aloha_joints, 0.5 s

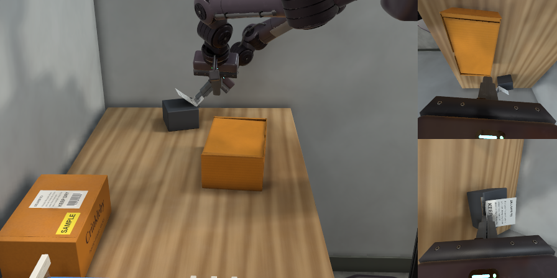R joints 33 32 -25 30 -34 5 111, 648 -394 875, 68 26 -68, 64 23 73, 0. L joints 71 23 -86 74 -59 2 44, 547 -12 1039, 3 -47 -88, 100 -2 5, 0. Torso joints 931. Base. Camera 411 1287 1501, 11 -90 -42, -99 -11 -2
[1.231, 0.406, -1.495, 1.283, -1.036, 0.031, 0.765, 0.00, 0.568, 0.552, -0.439, 0.529, -0.594, 0.090, 1.939, 0.00, 0.931, 0.000, 0.000, 0.000]

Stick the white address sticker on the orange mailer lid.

[1.231, 0.409, -1.495, 1.284, -1.035, 0.033, 0.763, 0.00, 0.074, 0.542, -0.083, 1.264, -0.465, -0.161, 2.011, 0.00, 0.931, 0.000, 0.000, 0.000]
